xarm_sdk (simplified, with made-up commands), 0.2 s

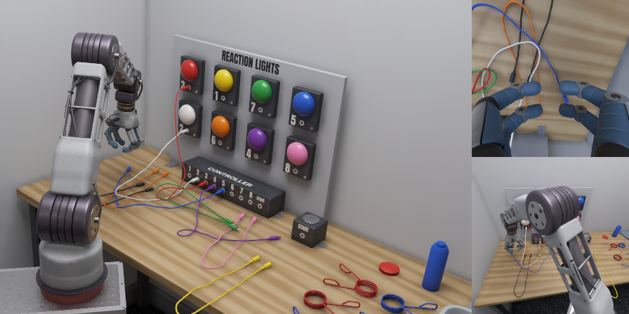R 891 -155 139, 6 5 -100, 67 74 8, 22, tips 18 -19 131, 18 19 130, -18 20 130, -18 -19 131. Base. Camera -925 -73 893, 89 -24 -39, -23 -97 8
arm.set_servo_cartesian([890.9, -154.6, 139.4, 175.6, 0.3, 137.6])
arm.set_gripper_position(150)
arm.move_thumb(18.1, -19.3, 130.5)
arm.move_index(18.4, 19.0, 130.3)
arm.move_middle(-18.4, 19.6, 130.5)
arm.move_ring(-18.4, -19.1, 130.6)
base.move(0.0, 0.0, 0.0)

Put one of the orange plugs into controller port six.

arm.set_servo_cartesian([921.4, -153.4, 105.3, 176.9, 0.8, 138.6])
arm.set_gripper_position(152)
arm.move_thumb(18.6, -19.6, 130.1)
arm.move_index(18.4, 18.9, 130.3)
arm.move_middle(-18.4, 19.3, 130.4)
arm.move_ring(-18.4, -19.5, 130.5)
